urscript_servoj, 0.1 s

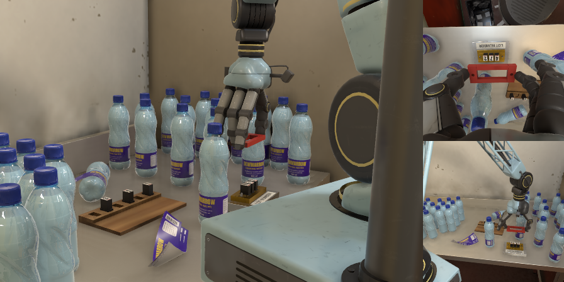R joints 15 16 -9 120 5 45 -136, 544 -204 174, -1 2 -100, -31 95 2, 98, tips 0 -64 176, 30 94 177, 0 57 178, -30 94 176. Torso joints 526. Camera -251 572 395, 75 -63 -21, -64 -77 1
servoj([0.2694, 0.2849, -0.1562, 2.0954, 0.0801, 0.7854, -2.3672])
rq_move(91)
set_thumb([0.000, -0.064, 0.176])
set_index([0.030, 0.094, 0.177])
set_middle([0.000, 0.057, 0.178])
set_ring([-0.030, 0.094, 0.176])
set_torso([0.526])

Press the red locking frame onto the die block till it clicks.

servoj([0.2702, 0.3648, -0.1691, 2.1301, 0.1088, 0.6701, -2.4096])
rq_move(116)
set_thumb([0.000, -0.044, 0.176])
set_middle([0.000, 0.029, 0.175])
